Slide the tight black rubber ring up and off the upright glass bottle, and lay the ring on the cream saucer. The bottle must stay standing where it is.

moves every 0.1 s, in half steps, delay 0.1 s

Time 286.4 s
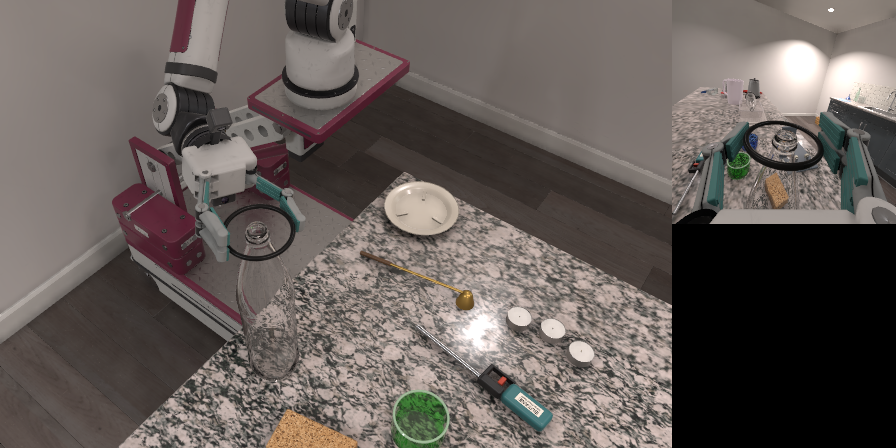C547 R475635372550504414415484450083e464576487

R525434534504484508500
R540468555508474513500
R546488564509468516500
R545496561509468516500
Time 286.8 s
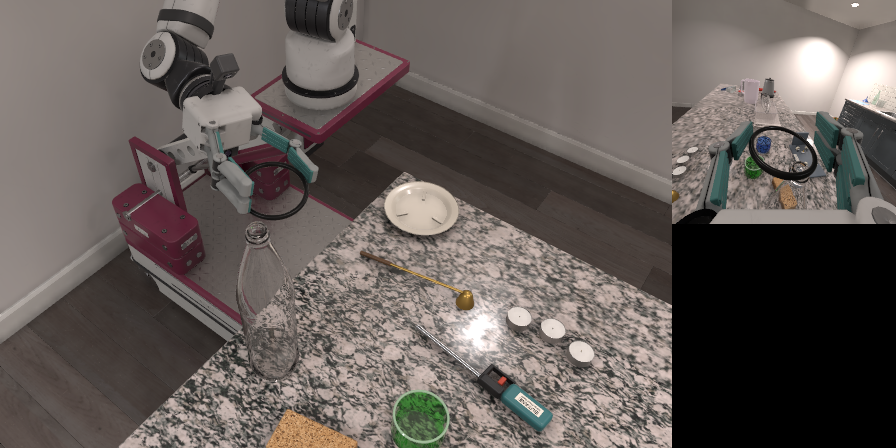C547 R481623380561511422424481438077e469569497

R528500537506480509500
R510498514
hold
R499496502500500500500
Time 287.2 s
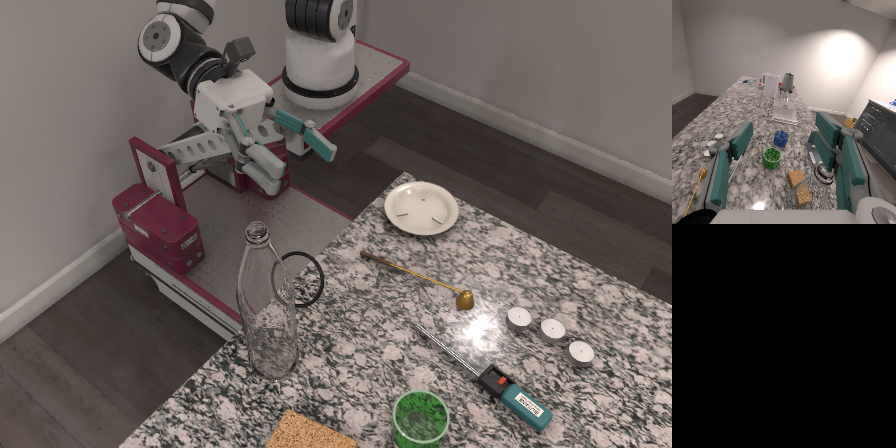C547 R486623386569517430433479429077e470568500

hold
hold
R500498503
hold
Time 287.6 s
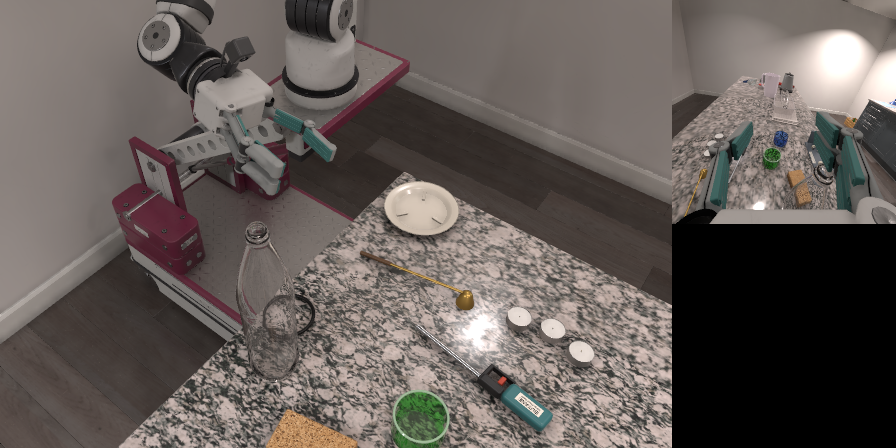C547 R486623386569517430433479429077e470568500

hold
hold
R500500507502500504500
R501506513504498508495
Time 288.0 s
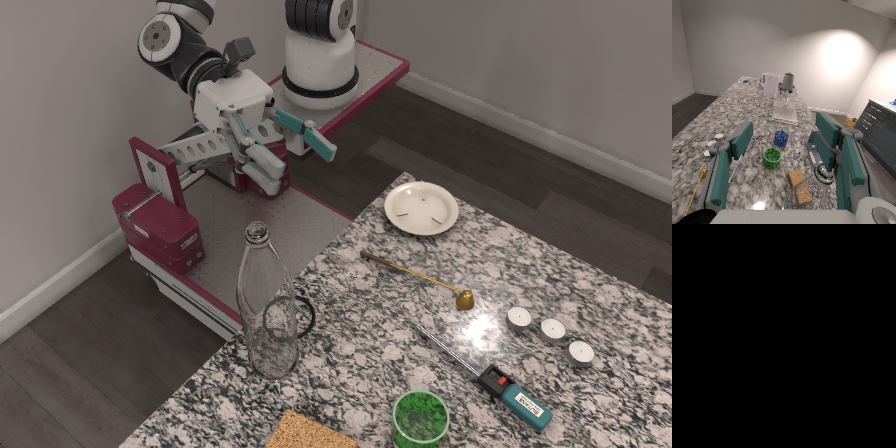C547 R486623386569518430433479429077e470568500

R504516522510496514500
R504524532517494521491
R506528541519492525500
R505532542519492528496
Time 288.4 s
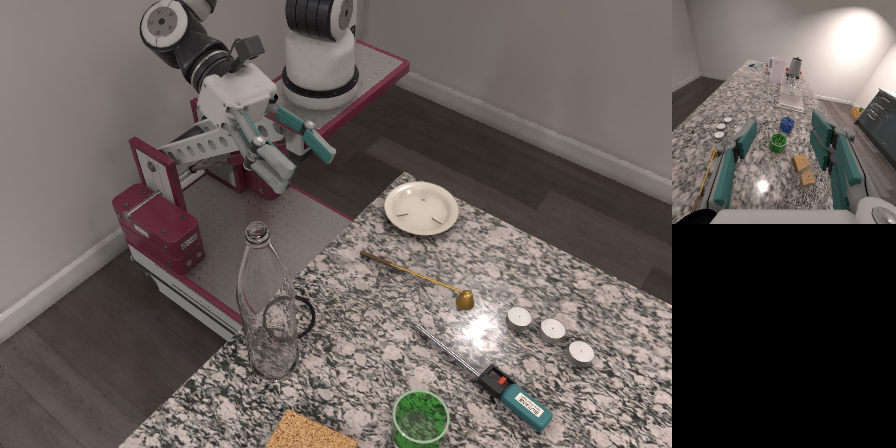C547 R487628392568533434438478425068e472566503

R505532542521492529500
R505532542521492529497
R502534538521492529500
R501540533521492529496
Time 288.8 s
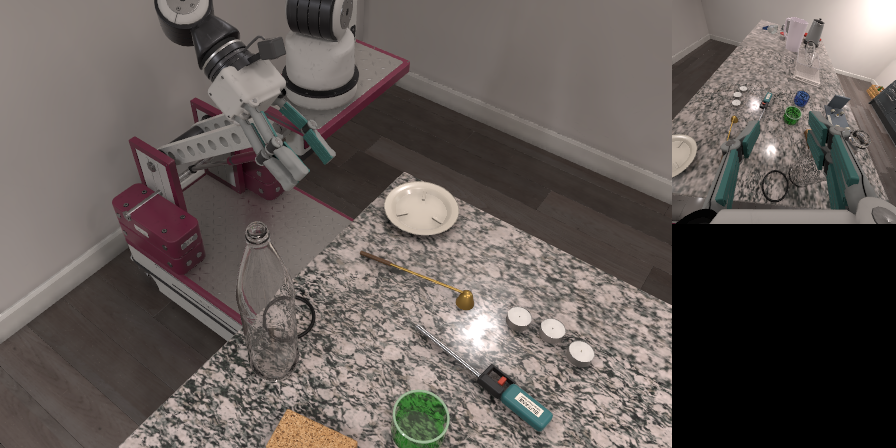C547 R488636400562556445447477418061e477563508

R498546523520492531500
R494552515521492529497
R493558507521492529500
R492562501521492529497
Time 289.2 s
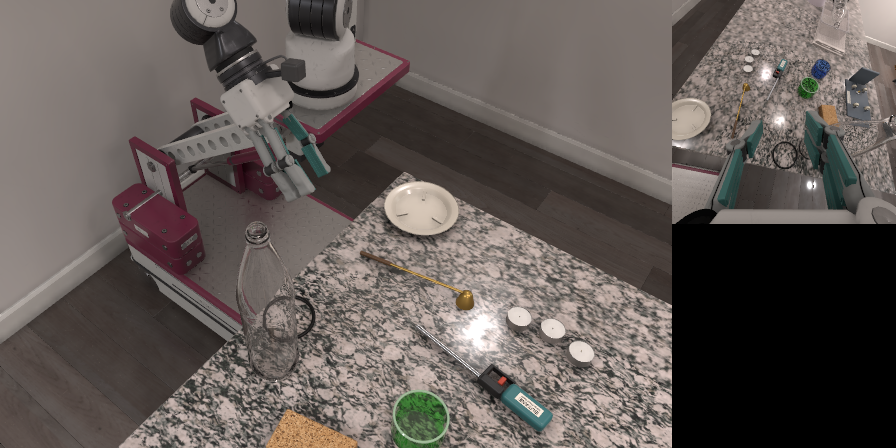C547 R487647405550576459457480412054e479563507

R490564500521494529500
R490564500521494529497
R493562500520492531500
R490562500518492530497
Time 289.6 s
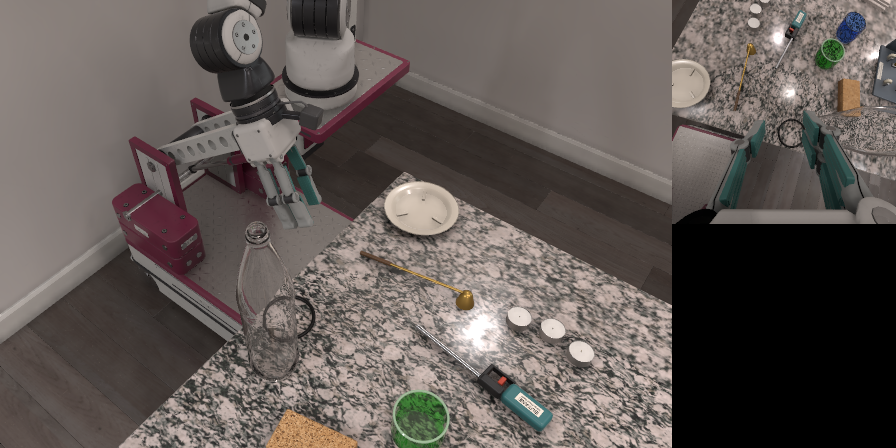C547 R485662404533591475466486407048e482567498

R490562500519492528500
R490564500521494529497
R493564500521494529500
R493566500519492528500
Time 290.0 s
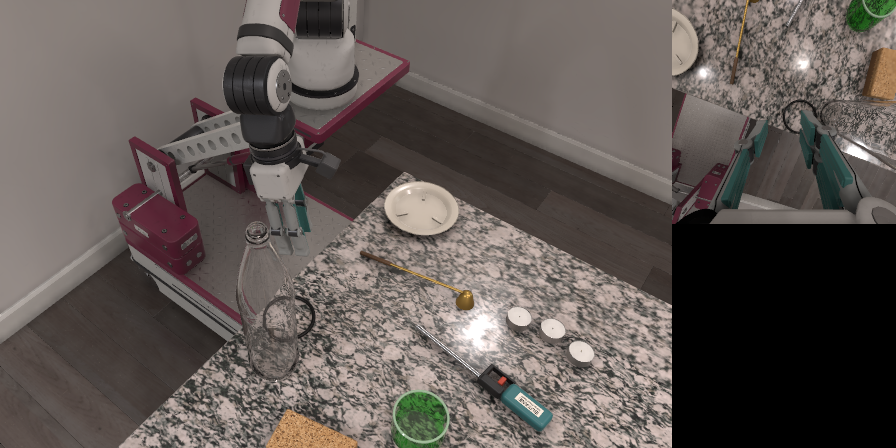C547 R483676404514599490474494404041e487572487

R491570499514494522500
R492568497508498513500e510534458
R494554498
R496532499
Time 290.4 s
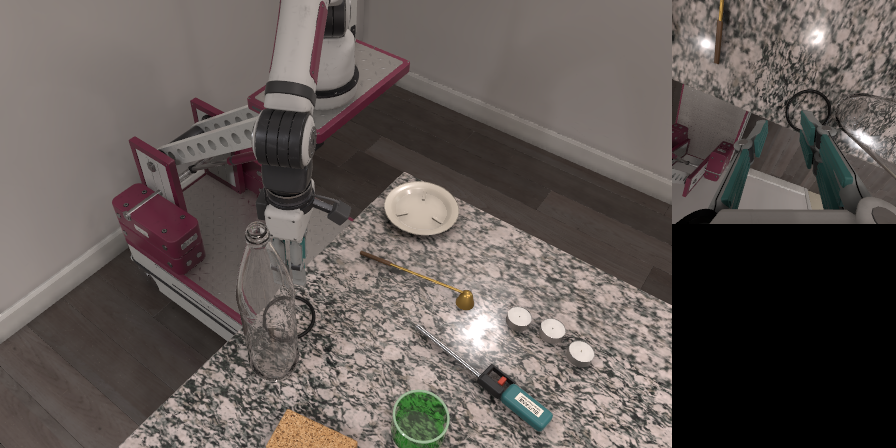C547 R481692403500600500477501403041e493581476

R497514500
R499502502
hold
hold
hold
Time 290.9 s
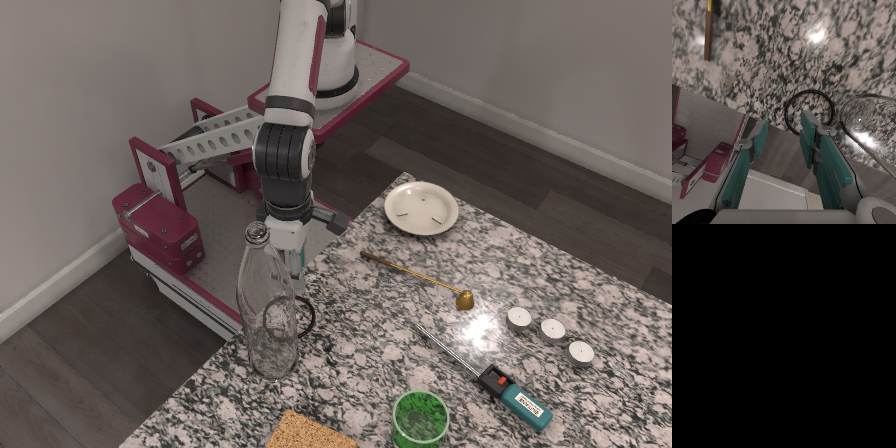C547 R481695403500600500477500403041e492583474

R498510499499498502497
R497524498499498502493
R497538498500500500500
R495546497
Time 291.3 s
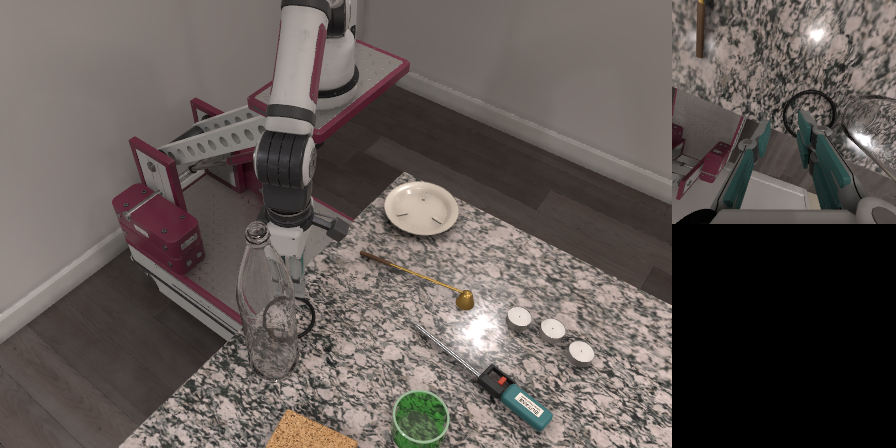C547 R480699402500600500478500402034e492584472

R495542497
R496530499
R499522502
R502516501
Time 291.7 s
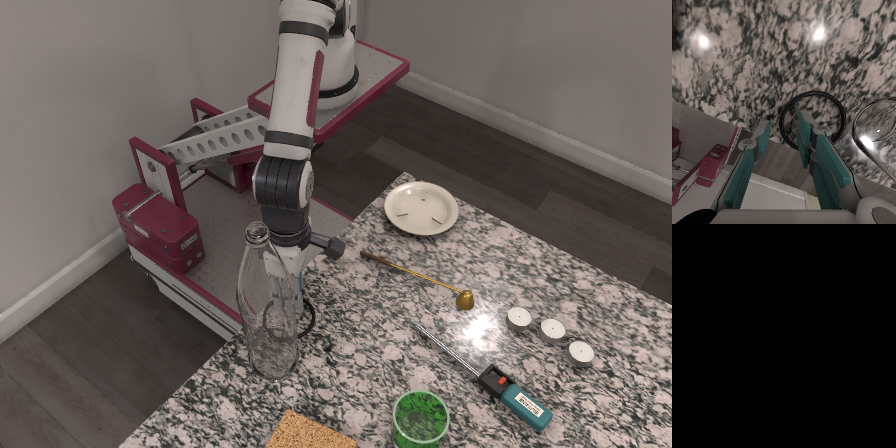C547 R479708401500600500478500402034e492589468

hold
R500506503500500500490
R500506503500500500490
R500506503500500500470
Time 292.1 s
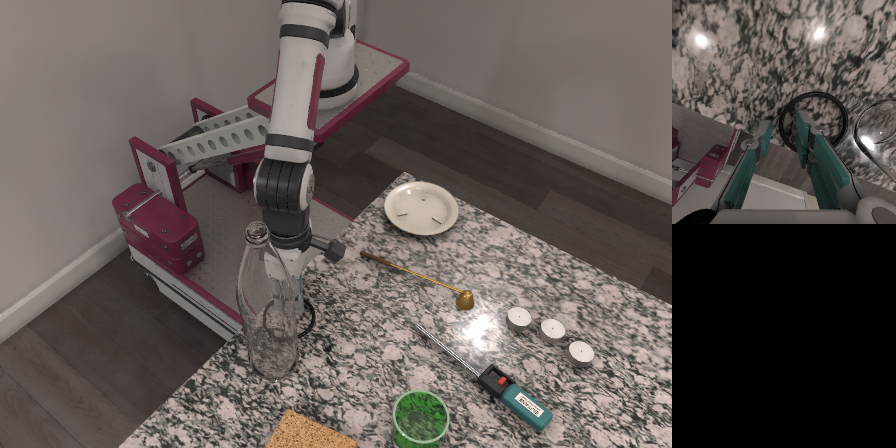C547 R479709401500600500478500402025e492590467

hold
hold
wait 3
R500496503
R501484506
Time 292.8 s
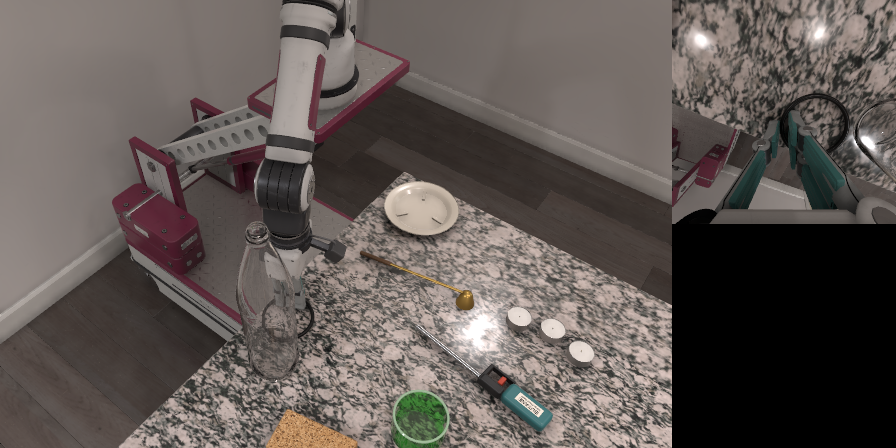C547 R479709401499600500478500402011e492590467

R501466508
R501454508
R501458506
R501472506
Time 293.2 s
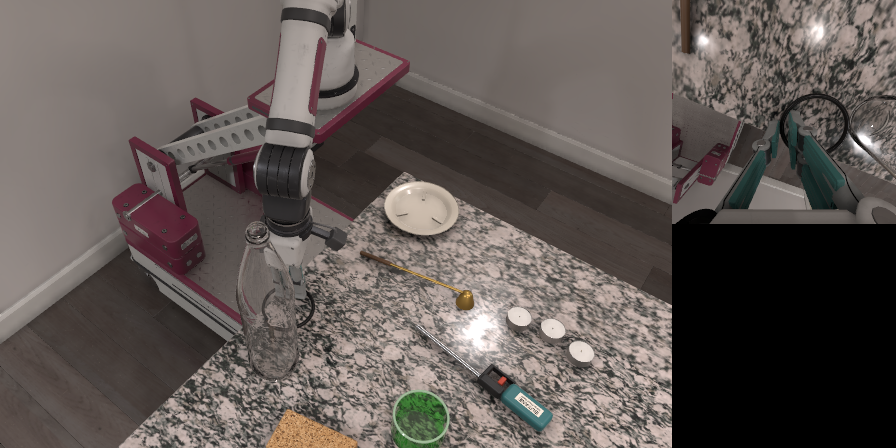C547 R480702403500600500478500402011e493586470

R500484503
hold
hold
hold
R506494509
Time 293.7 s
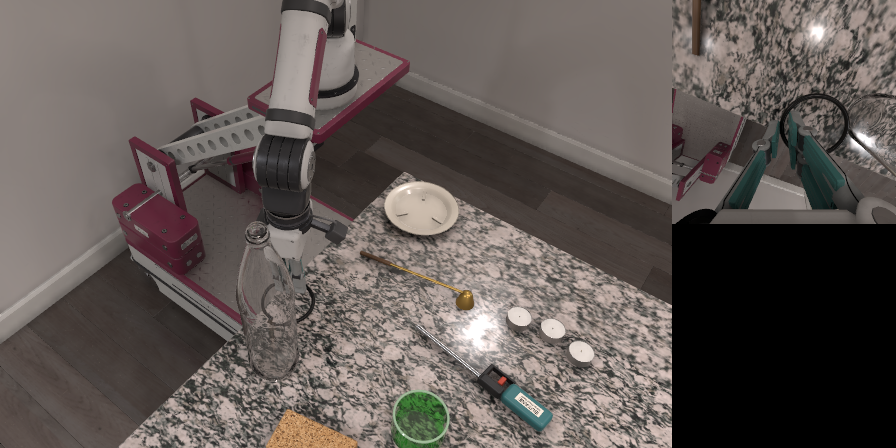C547 R480700403500600500478500402011e493585472

R515492518
R528488530
R540484540
R553480554
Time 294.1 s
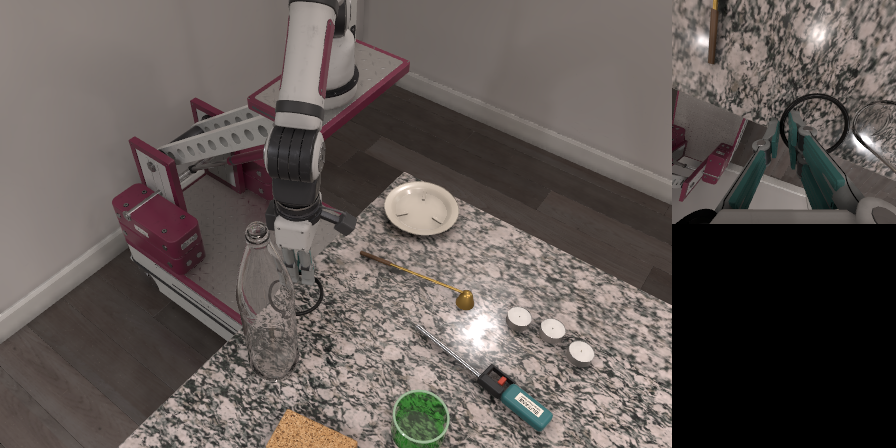C547 R484699407500600500478500402011e494582474

R560480564
R568482570
R567484569e517470549
R568486570
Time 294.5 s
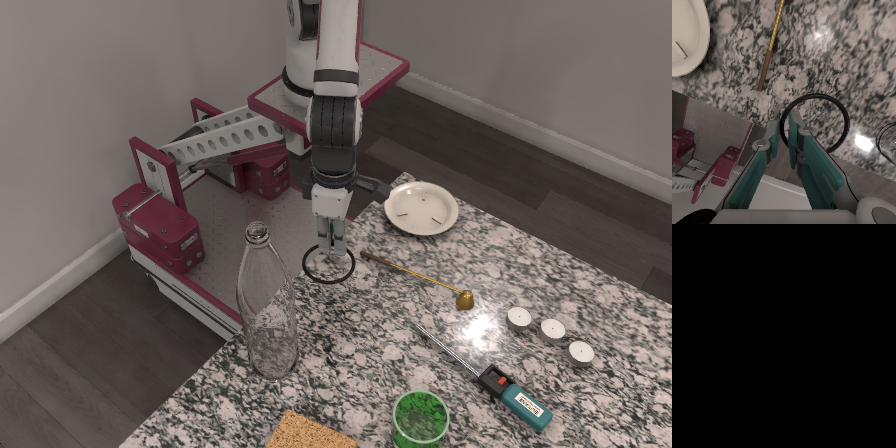C547 R498695421500600499478499402011e501575485

R567490569
R568494570
R568496570
R568500570
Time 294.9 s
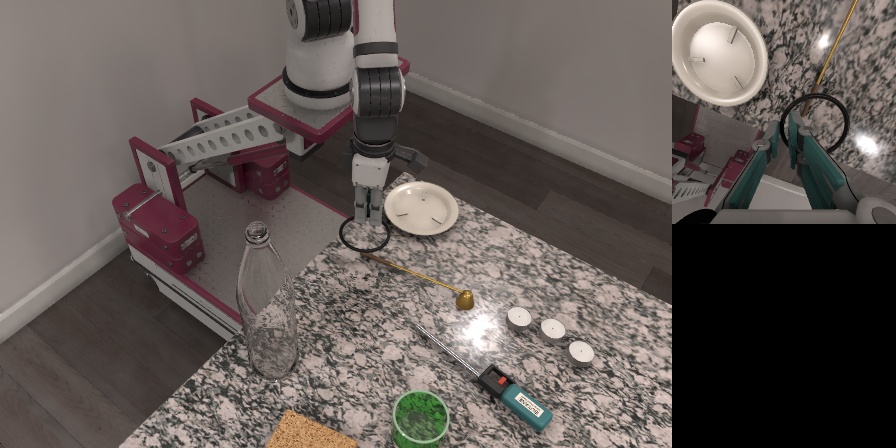C547 R513694436499600499478499402011e505569495

R567504569
R567506569
R566508566
R556508556
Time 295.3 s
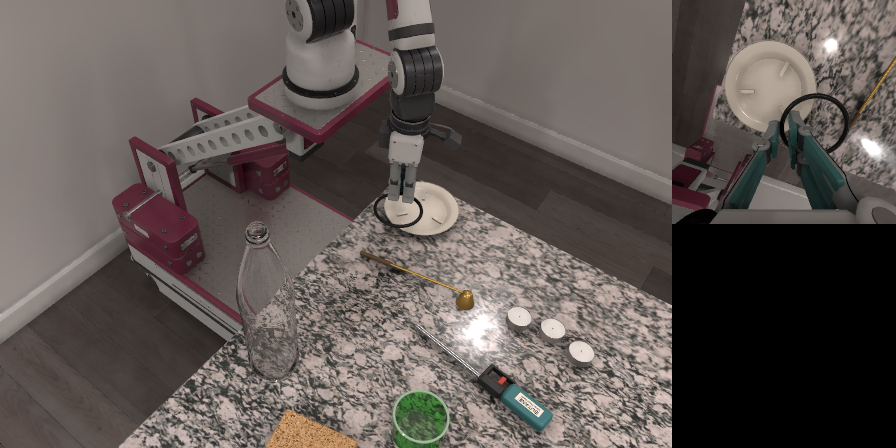C547 R529696451499600499478499402011e510567504

R546506547
R530504533
R517502521
R508500510
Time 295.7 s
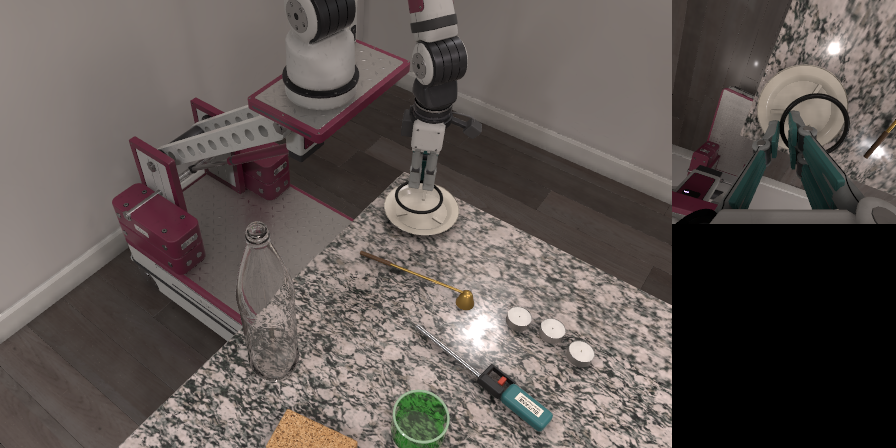C547 R538697459500600499478499402011e514566508

hold
hold
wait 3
R498498499
hold
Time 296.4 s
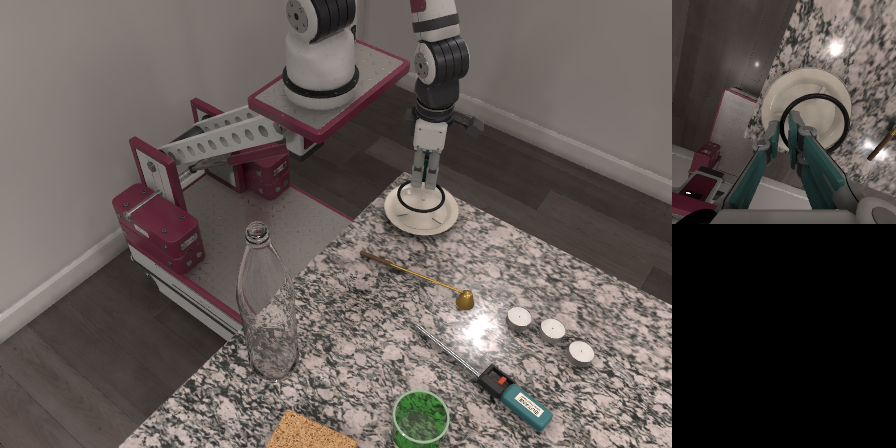C547 R538698460500600500478500402011e515566508

hold
hold
R498504499
R498514499
R501522498
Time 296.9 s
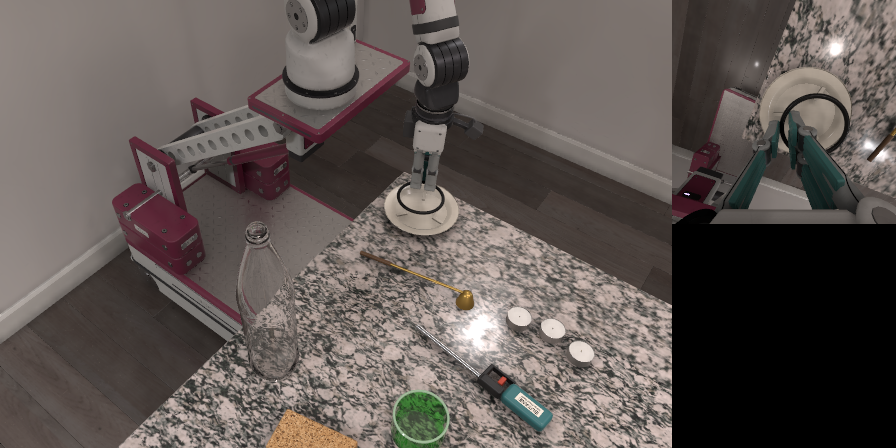C547 R538699460500600500478500402011e515566508

R501524498
R501522498
R500518500
R499512502
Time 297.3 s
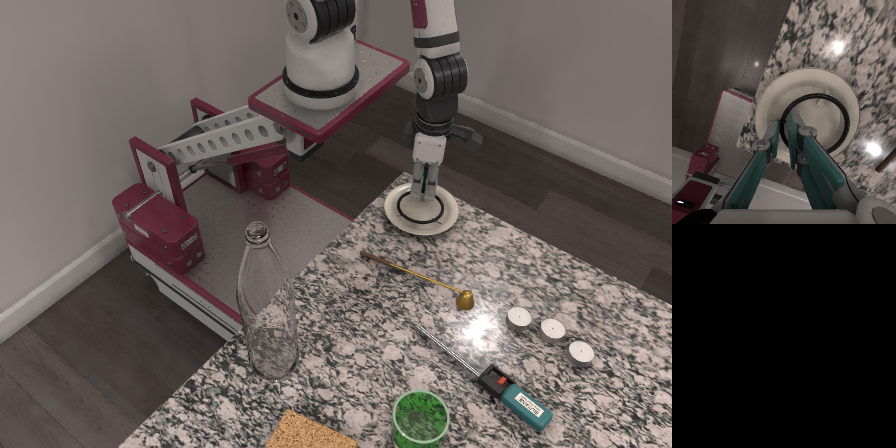C547 R539704459500600500478500402011e518569503

R499508502
hold
hold
hold
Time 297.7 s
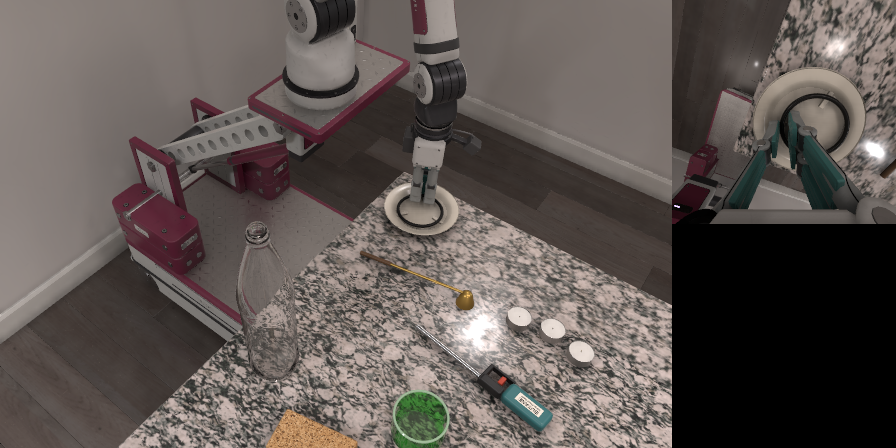C547 R539706459500600500478500402011e519570502

R499498502500500500510
R499498502500500500508
hold
hold
R500492500
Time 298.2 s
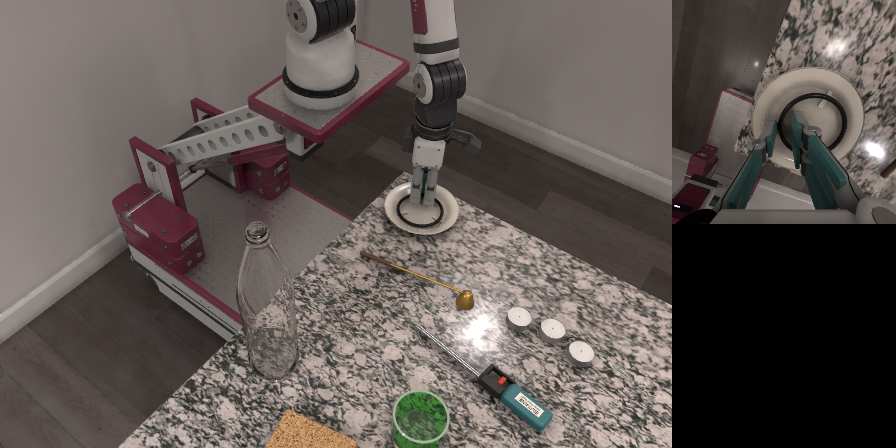C547 R539706459500600500478500402019e519570502

R500482500
R497468500
R497456500500500500503
R495444504500500500511
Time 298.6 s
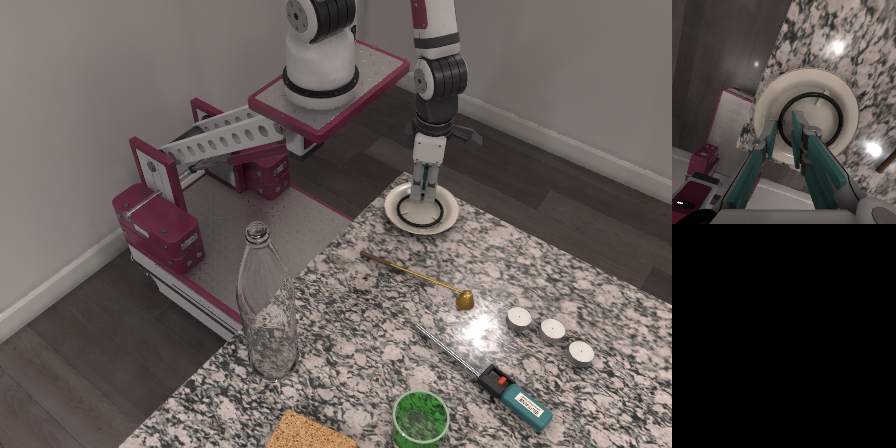C547 R539703459500600500478500402019e518569504

R489434505
R483426507500500500514
R477420508
R476420510502500501515
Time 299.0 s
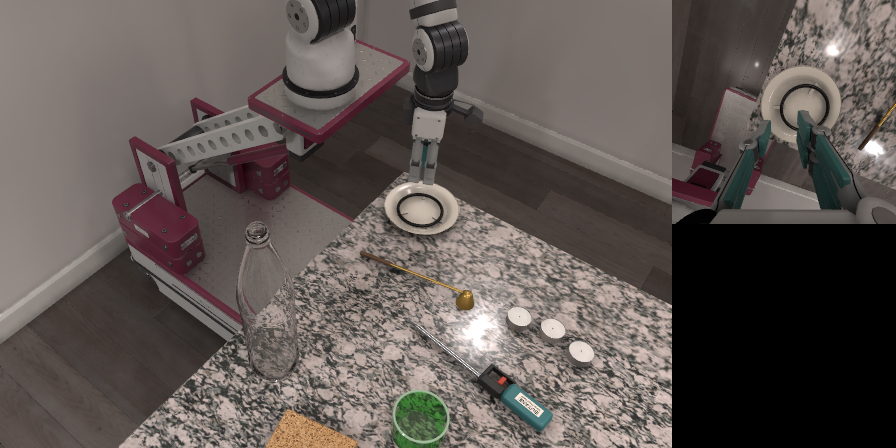C547 R537689460500600499478499402041e510563514

R477424508
R484442506502500501505
R488460504
R493478503500500500500
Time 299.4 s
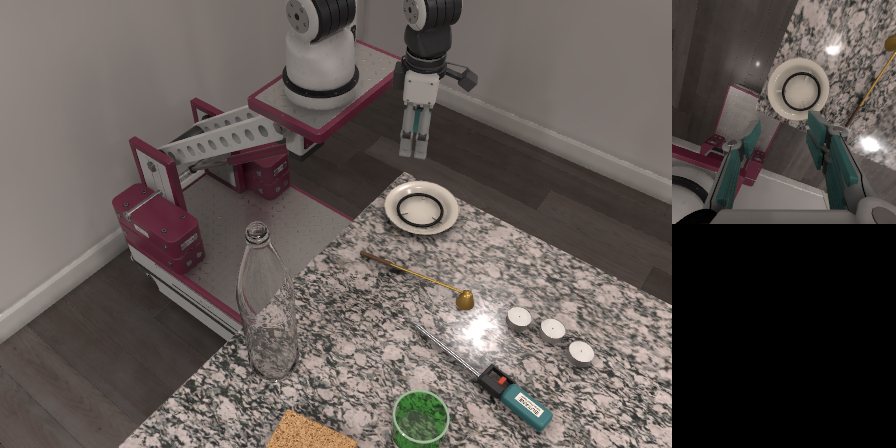C547 R532674462500600500478500403060e500559524

R496490502
hold
hold
hold
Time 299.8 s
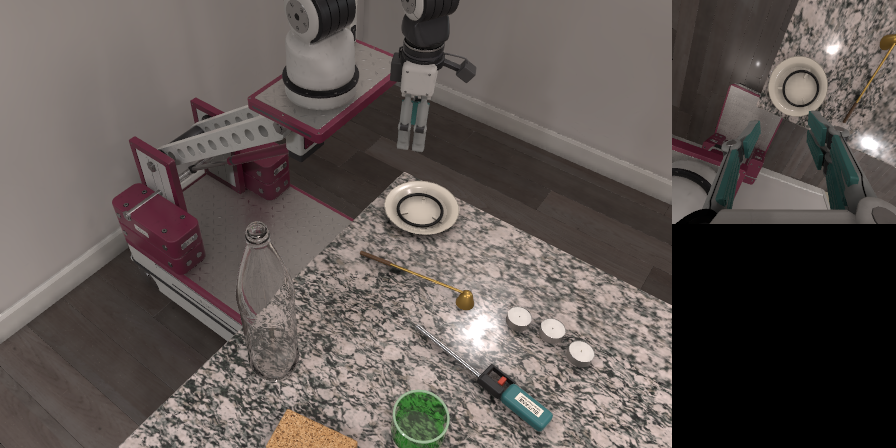C547 R531671462500600500478500403060e499559526

hold
hold
hold
hold
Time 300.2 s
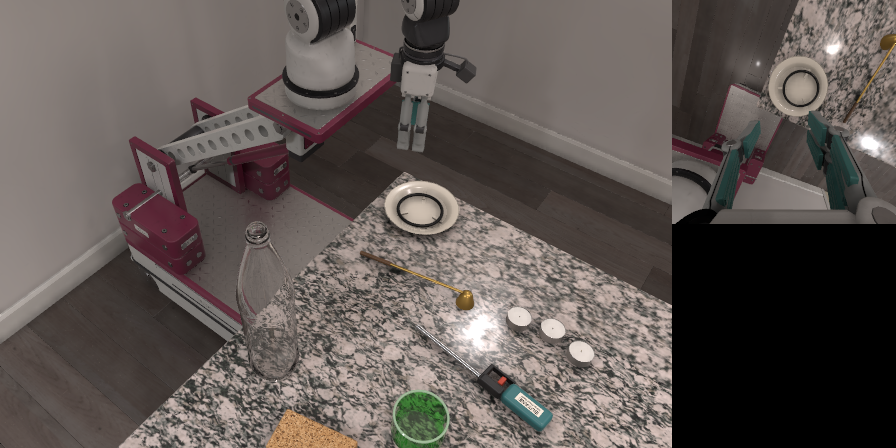C547 R531671462500600500478500403060e499559526

hold
hold
hold
hold
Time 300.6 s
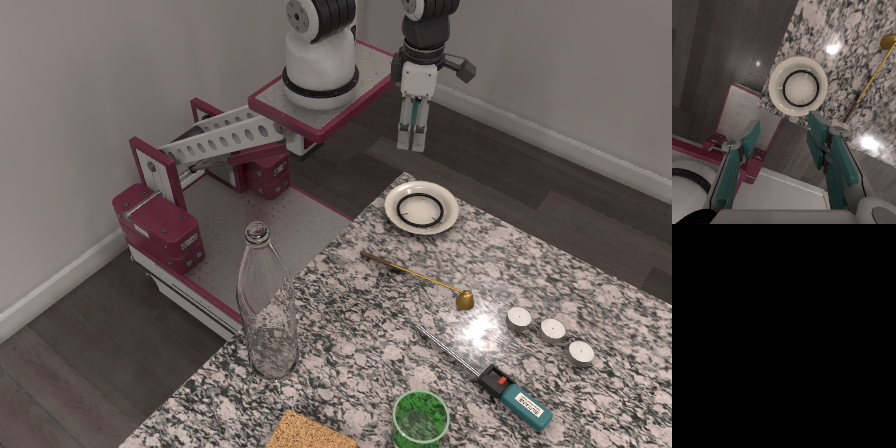C547 R531671462500600500478500403060e499559526

done
